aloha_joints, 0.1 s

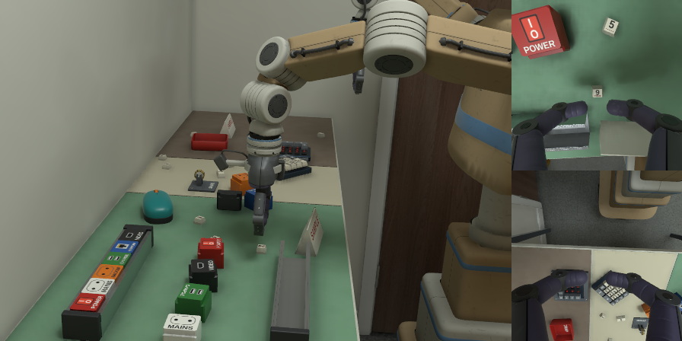R joints 134 40 -104 125 -84 34 82, 314 -264 1052, 0 0 -100, 0 100 0, 20, tips 0 -19 130, 0 18 130. L joints 107 13 -130 60 -65 31 -133, 507 254 896, -1 0 -100, -4 -100 0, 21, tips 0 19 130, 0 -18 131. Torso joints 480. Base. Camera 447 1283 1355, 7 -95 -32, -100 -8 4
[1.866, 0.225, -2.261, 1.055, -1.130, 0.534, -2.320, 0.17, 0.000, 0.019, 0.130, 0.000, -0.018, 0.131, 2.337, 0.706, -1.817, 2.174, -1.460, 0.594, 1.433, 0.16, 0.000, -0.019, 0.130, 0.000, 0.018, 0.130, 0.480, 0.000, 0.000, 0.000]

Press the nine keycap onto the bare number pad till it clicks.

[1.812, 0.235, -2.224, 1.037, -1.131, 0.477, -2.336, 0.17, 0.000, 0.019, 0.130, 0.000, -0.018, 0.130, 2.337, 0.707, -1.816, 2.176, -1.461, 0.594, 1.434, 0.16, 0.000, -0.019, 0.130, 0.000, 0.018, 0.130, 0.480, 0.000, 0.000, 0.000]
